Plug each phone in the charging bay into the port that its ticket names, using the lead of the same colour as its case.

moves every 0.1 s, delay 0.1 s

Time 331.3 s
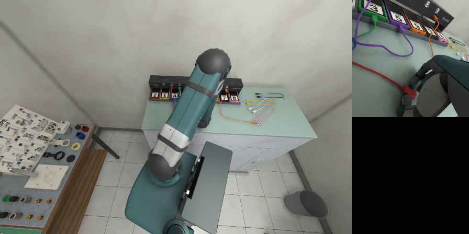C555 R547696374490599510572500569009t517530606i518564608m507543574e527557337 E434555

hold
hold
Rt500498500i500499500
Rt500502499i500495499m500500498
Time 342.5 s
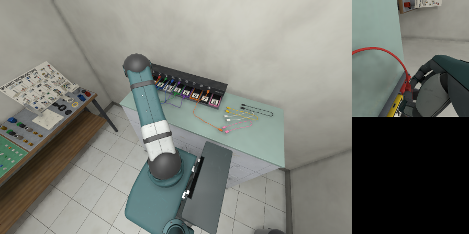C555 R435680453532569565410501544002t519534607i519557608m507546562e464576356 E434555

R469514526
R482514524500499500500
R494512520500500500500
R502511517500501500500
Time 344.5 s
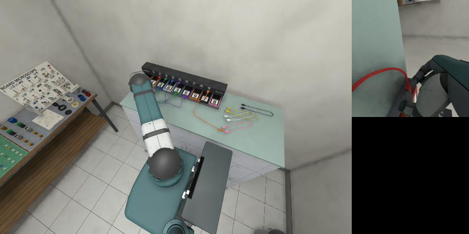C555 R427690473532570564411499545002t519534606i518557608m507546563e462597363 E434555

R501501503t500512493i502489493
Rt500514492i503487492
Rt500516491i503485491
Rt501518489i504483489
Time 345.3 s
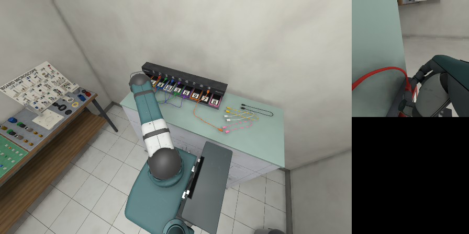C555 R428690474532570564411500545002t519534606i519557608m507546563e462597364 E434555

R505501501
hold
R505501503
R505501504
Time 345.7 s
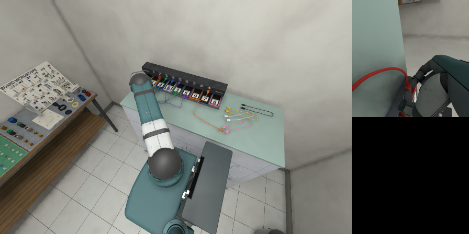C555 R429690474532570564411499545002t519534606i519557608m507546563e463597364 E434555

R506502505
R506502506
R506502507
R506502507t500518490i504482488
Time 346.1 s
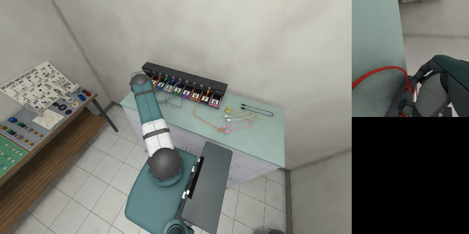C555 R429690475532570564411500546002t520535605i519558608m507546563e463598364 E434555

R506502506499501501500
hold
hold
R504502502500500500500
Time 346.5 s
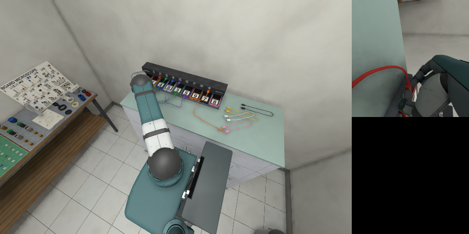C555 R430690475533570563411500546002t520535605i518558608m507546563e463599364 E434555

R503502500t499513493i503485492
Rt500505498i501494498
R503502500t500499500i500501500
Rt501496501i500503500
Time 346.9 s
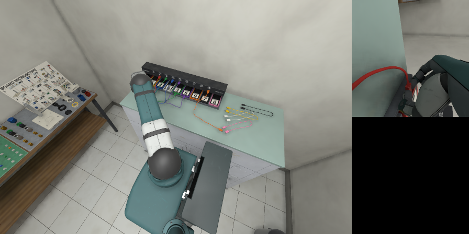C555 R429690475532570564411500546002t520535605i518558608m507546563e463598364 E434555

Rt500494502i499504500
R500501500t499493501i499507499m500499505
Rt498496500i499507500m500499506
Rm500500506
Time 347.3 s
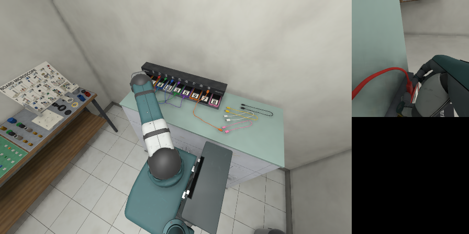C555 R429690475532570563411500546011t520528607i518565607m507545565e463598364 E434555

R499498499t498500500i500501500m499500506
R496489492500499500500i500499500m499499505
R493480484500498500500i500498500m500499504
R492474481500498500500
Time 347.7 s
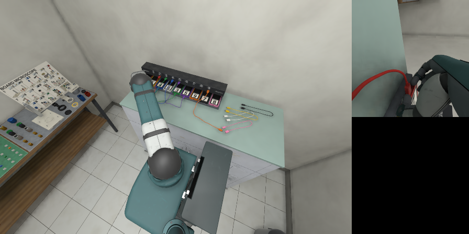C555 R428688472532570564411499545013t517528606i517567608m506544573e462592362 E434555

R493474483500498500500m500500501
R497484490
hold
hold
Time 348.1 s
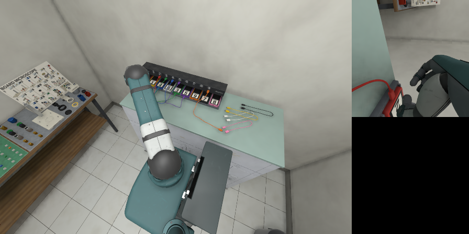C555 R426679467531570565410499543012t517528607i517566608m506544574e462584359 E434555

R500500501
hold
Rt501497504i499504506
Rt501487513i498516515
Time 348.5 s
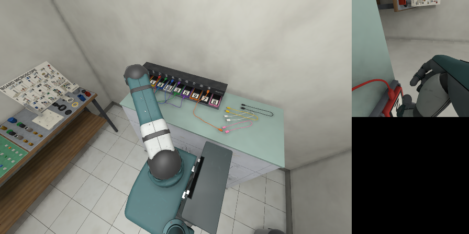C555 R426679467531570564410500543013t517527608i517567610m506544574e462584359 E434555

Rt502476517i497530516
Rt500468512i499532508
Rt498473503
Rt496485499i501508499
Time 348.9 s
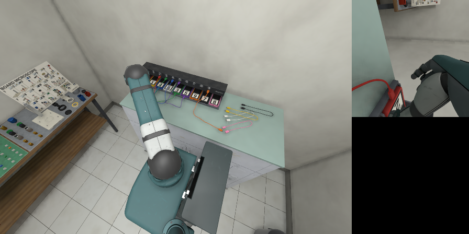C555 R426679467531570564410500543064t518494625i515604624m506544574e462584359 E434555

Rt497493498
hold
hold
R514496495499502501500t500508502i500493501
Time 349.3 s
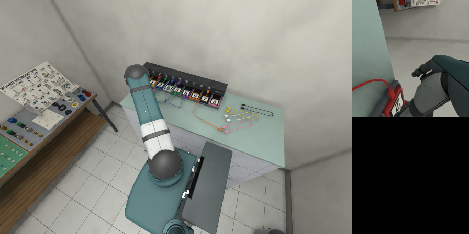C555 R426679467531570564410500543072t515487623i515604624m506544574e462584359 E434555

R530491490498505502500t500515502i500487501
R545486486497508503500t500514501
R554485483496510503500i500494499
R558484482496511503500i500492499
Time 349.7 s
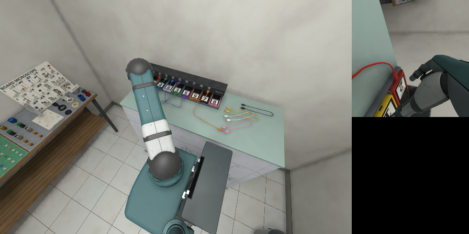C555 R443674461535574558415498553048t515504626i515590626m506544574e469573356 E434555

R560485482496512504500t500504499i500490500
R561487482496513504500t500510500i500489500
R562489482496513504500t500511500i500488500
R562493482496513504500t500509500i500488500
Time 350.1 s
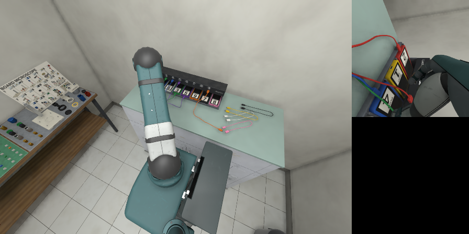C555 R467669452540578548426496567034t515512625i515577626m506544574e479562351 E434555

R563497481496514504500t500509500i500489500
R564499481496514504500t500509500i500494500
R564499481496515504500t500510500i500496500
R563499482497515504500t500502499i500494499
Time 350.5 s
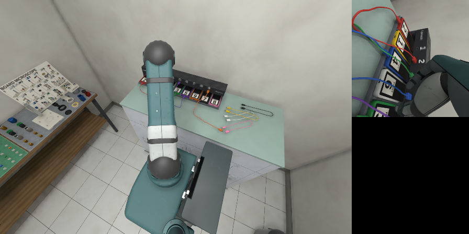C555 R493668444543583535442496581018t515522625i515567626m506544574e490556347 E434555

R563498482497515504500t501513497i502484496m500500498
R563499481497516504500t500505499i500496499m500500501
R564499481498516504500t501514497i501491497m500500498
R564499480498516504500t500498501i499509502m500500501
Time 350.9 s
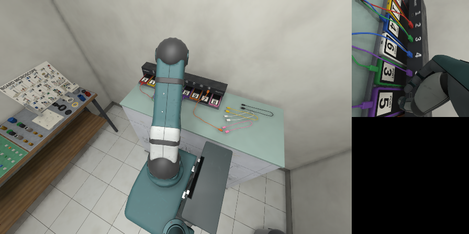C555 R518668435544587522462496592003t516532623i516557623m506544573e500553344 E434555

R563498480498516504500
R563498481498516504500t499494502
R564497481498516504500
R564498480499517504500
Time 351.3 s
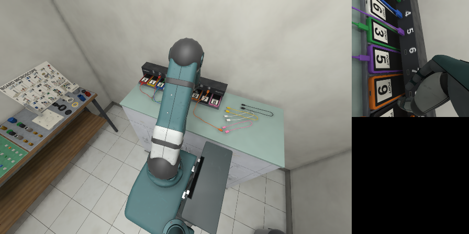C555 R544667427542590509485497599011t515528624i516564625m506544574e510552340 E434555

R564497480499517505500
R564497480499516504500
R564497479499516504500
R563501479500516504500
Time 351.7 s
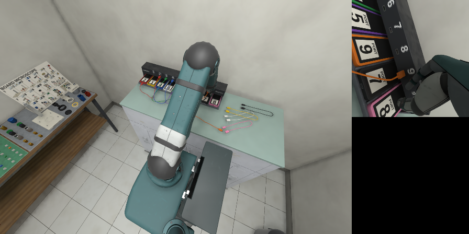C555 R570666418536593499509498600011t515528624i516565625m506544574e521553337 E434555

R562506480500515504500
R560515480500515504500
R556522481500514504500
R546522484500511503500
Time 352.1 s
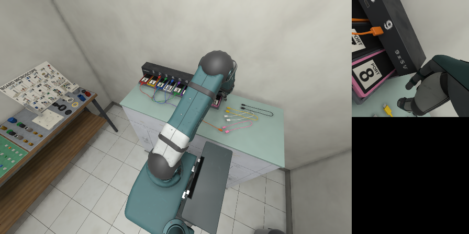C555 R594672410528595491531499595011t515528624i516565625m506544574e533561336 E434555

R533517489500507502500
R517509494
R506503497
hold
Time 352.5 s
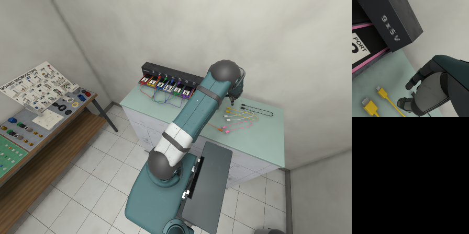C555 R603677407526596489537500593011t515528624i516565625m506544574e538566336 E434555

R500500499500500500500
R500501500
R498509501
R496518501
R495523501
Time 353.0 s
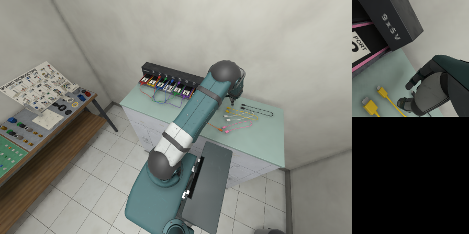C555 R602679407526596489537500593011t515528624i516565625m506544574e539568338 E434555

R496523502500499499500
R498521501
R499517500500500500500
R500512500
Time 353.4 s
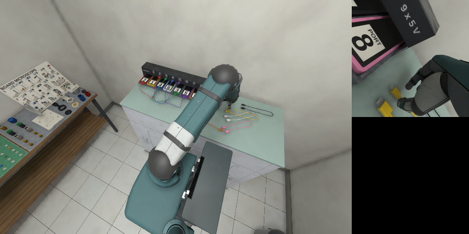C555 R601689408527596490536500593011t515528624i516565625m506544574e540573340 E434555

R499508500
R499504500
hold
Rt500506500i500496500
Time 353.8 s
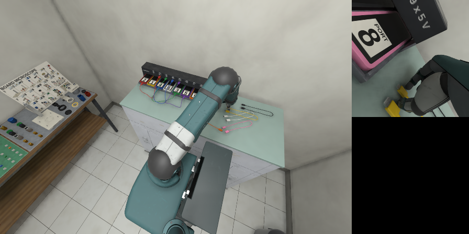C555 R601691408526596490536500593011t515528624i516565625m506544574e541574341 E434555

hold
Rt500506500i500495500
Rt501505500i501494500
Rt501505500i501494500
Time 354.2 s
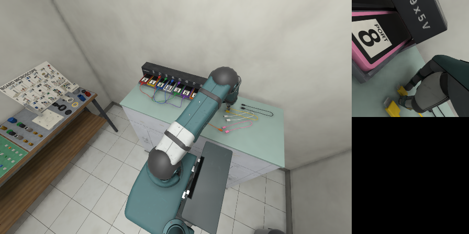C555 R601691408526596490536500593004t515534625i515562626m506544574e541574341 E434555

Rt500505500i501493500
R500502499t500503499i500495498
Rt501507497i502491496m500500497
hold
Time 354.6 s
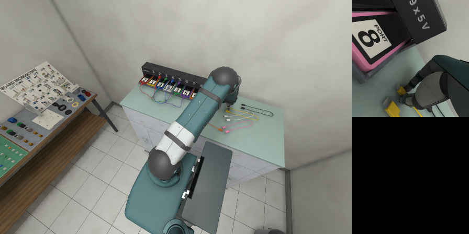C555 R601691408527596490536500593001t515536625i516559626m506544574e541574341 E434555

Rt501509498i501491498m500500497
Rt501508498m500500497
hold
Rm500500497
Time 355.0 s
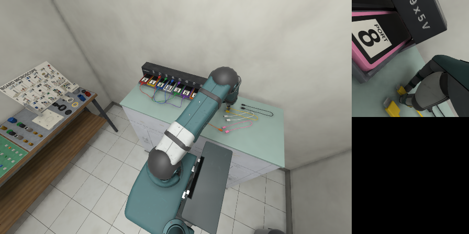C555 R601691408527596490536500593000t515536625i516558626m506544570e541574341 E434555

hold
Rm500500497
hold
Rm500500497
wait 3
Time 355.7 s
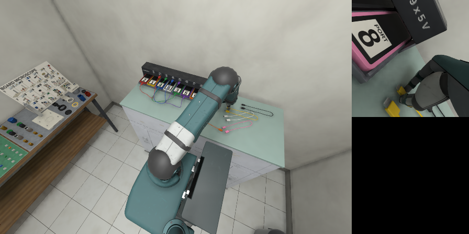C555 R601691408526596490536500593000t515536625i516558626m506544565e541574341 E434555

hold
R500499499
R500497499t501506498i501494498
Rt500502499i500498499
Rt500498500i500502500
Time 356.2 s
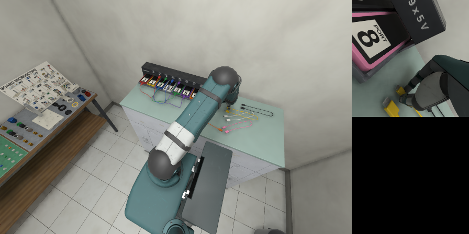C555 R601690408526596490536500593000t515538624i516556625m506544564e541574341 E434555

R500500500t500494501i499506501
Rt500492501i499507501
Rt500485500i499512500m500499504
Rt500489500m500500504
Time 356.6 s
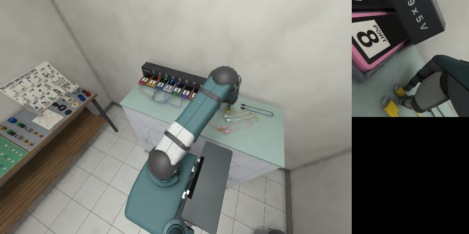C555 R601690408526596490536500593010t515529625i515564626m506544565e541574340 E434555

Rt500494500i500506499m500500503
Rt500499500m500500502
Rm500500502
R500498500m500500502
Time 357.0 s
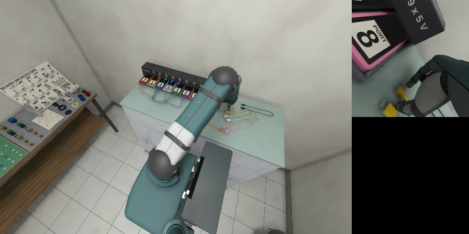C555 R601690408526596490536500593019t515523625i515570625m506543569e541574340 E434555

R500486500t500501500m500500502
R501472500m500500502
R501465499i500499500m500500502
R502467498m500500502
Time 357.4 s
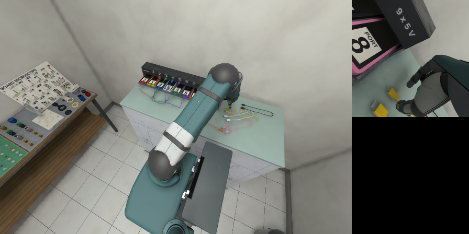C555 R601681408526596490537500593018t515524625i515570625m507543572e538567338 E434555

R502479499m500500502
Rm500500502
hold
R500500500
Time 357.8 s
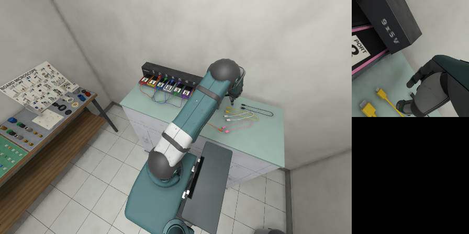C555 R602675407526596490537500593018t515524625i515570625m507543574e537564336 E434555

Rt500505500i500495500
R501502499500499499500t500505499i500496499
R502505499500498498500t500504500i500496500
R502504499t500503499i500497499
Rt500500501i500499500
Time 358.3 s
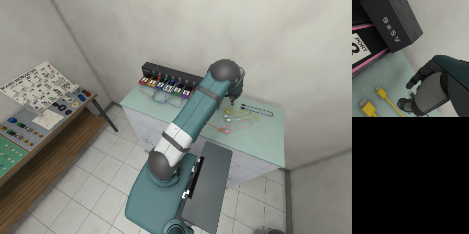C555 R603676407528595490535500594011t515528624i515566625m507543574e538565336 E434555

R500500500500500500500t500503500i500498500
Rt500499500i500502500
R499502500i500501501
R498510500
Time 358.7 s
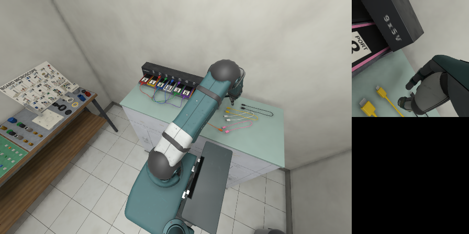C555 R603677407528595490535500594010t515529624i515566625m507543574e538565336 E434555

R497518501
R496523502500499500500
R497523502
R498521500
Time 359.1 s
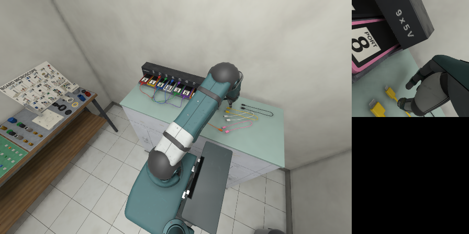C555 R601686407528595490534500594011t515528624i515566626m507543574e539570339 E434555

R499517500
R500512500
R500509500
hold
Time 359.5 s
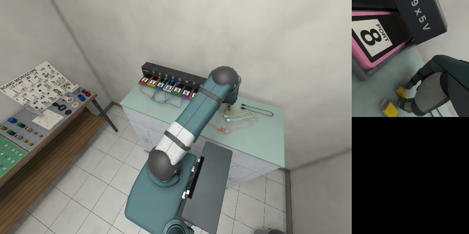C555 R601691408529595490534499594011t515528624i515565626m507543574e541574341 E434555

hold
Rt500505500i500493499
hold
hold
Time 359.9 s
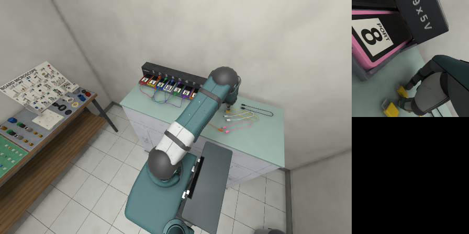C555 R601691408529595490534499594006t514531624i515561625m507543574e541574341 E434555

Rt501504500i501496500
Rt501504500i501497500
Rt501504500i501496500
Rt501502499i500498499
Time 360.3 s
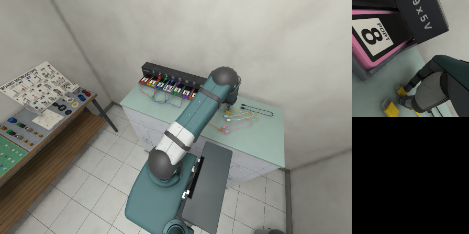C555 R601691408529595490534499594002t515534625i516558626m507543574e541574341 E434555

Rt501506498i501494498m500500497
hold
Rt501507498i501494498m500500497
Rm500500497
Rm500500497
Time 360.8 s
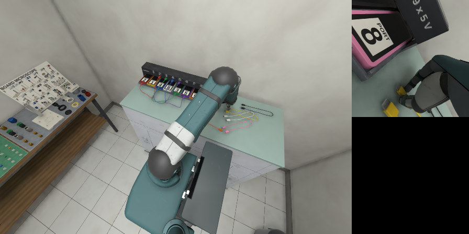C555 R601691408529595490534499594001t515534624i516557625m507543570e541574341 E434555

hold
Rm500500497
hold
R499499500t501507498i501493498m500500497
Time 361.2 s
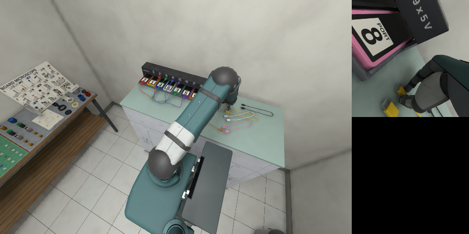C555 R601691408529595490534499594001t515534624i516557625m507544567e541574341 E434555

R499495500m500500497
R499489499t501506498i501494498m500501498
R499483498t500504499i500497499
R492484493t500503499m500500502
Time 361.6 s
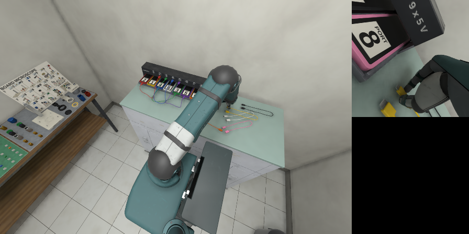C555 R601687407529595490534499594002t515534624i516557625m507544564e540571340 E434555

R481489485500499500500
R473495478m500500503
R469498474499499500500
R468500473499499500500
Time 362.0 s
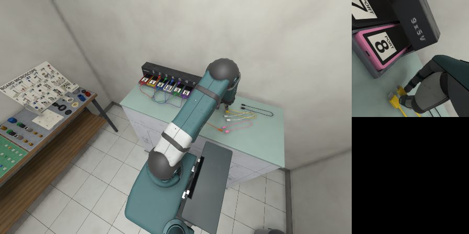C555 R591684399529595491533499594002t515534624i516557625m507544567e535562336 E434555

R468500474500499500500t501505499i501495499
R468500474500499500500t501506499m500500499
R468501473499498501500i501494498m500500498
R469502474t501507498i501493497m500500497
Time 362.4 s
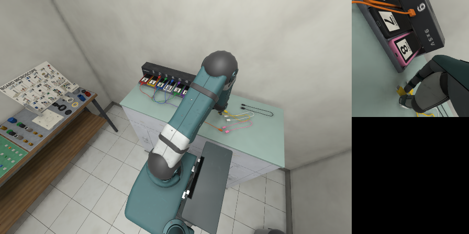C555 R577684388529595491531499595001t515534624i516557625m507544567e530555332 E434555

R472504477499498500500t501506498i501494498
R480508484500499500500t501504499i500497499m499500500
R490513492
R497514498t500501500m500500502
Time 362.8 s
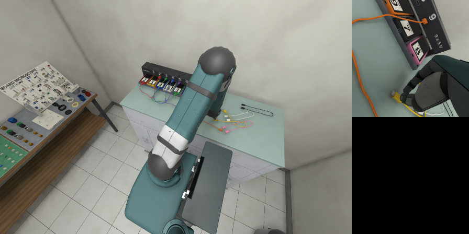C555 R568687381529595492529499596000t516538623i517553624m506544565e529554332 E434555

R500512500t500501501i500500502m500499509
hold
Rt500502501i500499501
R500500500500500500500t500504500i500503500
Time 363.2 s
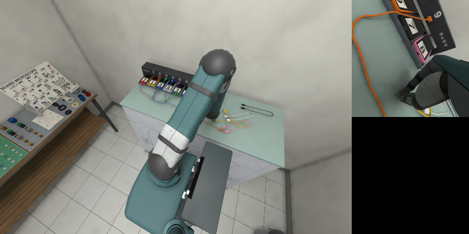C555 R568690381529595492529499596000t515539624i516553626m506543574e530556334 E434555

Rt500503500i500501500
Rt500504499i501494499m500500499
Rt500505498i501491498m500500497
hold
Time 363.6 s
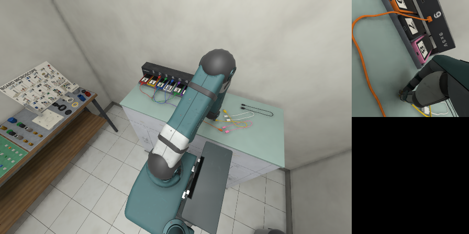C555 R568690381529595492529499596000t515541624i517552626m506543573e530556333 E434555

R501497500t500504498i501494498
R501487500t500498500i500502500m500500501
R503479499t500490500i499512501m500500502
R507477498500502500500t500487500i498518501m500500503
